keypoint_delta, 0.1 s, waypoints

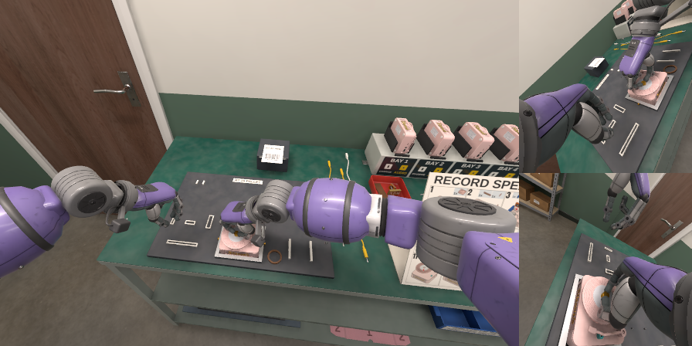R -63 568 331, 0 100 1, -89 -1 46, 2, tips 18 34 106, 18 57 108, 6 45 63, -10 43 56. L -227 488 326, 0 100 -1, -58 0 -81, 12, tips 15 -33 124, 24 -61 125, 7 -60 126, -10 -40 66. Base. Head 5 45. Camera 622, 0 70 71, 100 0 0

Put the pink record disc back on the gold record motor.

R499508500498500502506500498t501510495i502490494m500499500r500500500 L500500500497499497502499505i500500500m500500500r500499498 B500500500 E498500
